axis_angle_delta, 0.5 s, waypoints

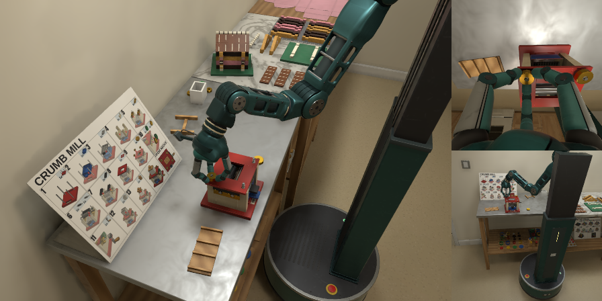R 375 390 993, 0 0 -100, -47 -88 0, 21, tips 0 -19 152, 16 9 152, -16 9 152. Base. Camera 89 965 1700, 28 -67 -69, -92 -39 0

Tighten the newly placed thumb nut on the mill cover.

position: 0.0 0.0 0.1; rotation: 0.00 0.00 1.00 27.2; gripper: 2.7; thumb: 0.0 -0.4 0.0; index: 0.2 0.1 0.0; middle: -0.3 0.2 0.0
